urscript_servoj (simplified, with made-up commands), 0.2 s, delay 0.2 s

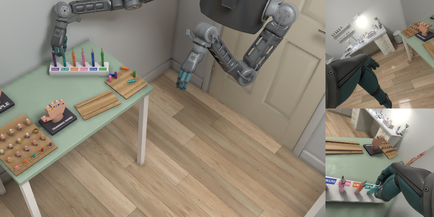R joints 22 51 13 53 62 -74 -51, 499 -688 893, -10 -2 -99, 97 23 -10, 16, tips 15 32 124, 24 62 125, 6 62 126, -10 41 66. L joints 25 -9 -37 120 -16 -115 29, 460 -3 1068, 0 0 -100, -100 0 0, 96, tips 15 12 123, 21 -106 124, 4 -106 125, -13 -107 122. Torso joints 398. Base. Camera 1612 474 2301, -58 -29 -76, -52 85 7
right: servoj([0.3880, 0.8816, 0.2244, 0.9281, 1.0794, -1.2871, -0.8953])
right: rq_move(214)
right: set_thumb([0.015, 0.032, 0.124])
right: set_index([0.024, 0.062, 0.125])
right: set_middle([0.006, 0.062, 0.126])
right: set_ring([-0.010, 0.041, 0.066])
left: servoj([0.4401, -0.1592, -0.6424, 2.0878, -0.2747, -2.0003, 0.4997])
left: rq_move(0)
left: set_thumb([0.015, 0.012, 0.123])
left: set_index([0.021, -0.106, 0.124])
left: set_middle([0.004, -0.106, 0.125])
left: set_ring([-0.013, -0.107, 0.122])
set_torso([0.398])
set_base([0.000, 0.000, 0.0000])

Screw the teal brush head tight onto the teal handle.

right: servoj([0.3946, 0.8820, 0.2218, 0.9189, 1.0844, -1.2952, -0.9189])
right: set_middle([0.006, 0.062, 0.125])
right: set_ring([-0.010, 0.040, 0.066])
set_base([0.000, 0.000, -0.0003])
